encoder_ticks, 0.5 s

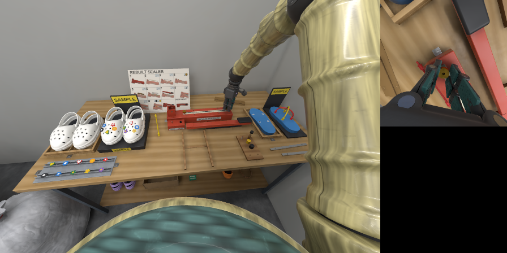R joints 132 -1 1 86 0 -46 128, 856 -200 86, 1 1 -100, -81 59 0, 22. Torso joints 578. Base. Camera 132 5 609, 70 5 -71, 7 -100 0
3546,2040,2064,3022,2045,1529,3502,22,578,0,0,2048

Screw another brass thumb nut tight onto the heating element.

3540,2095,2133,3020,1922,1518,3236,30,578,0,0,2048
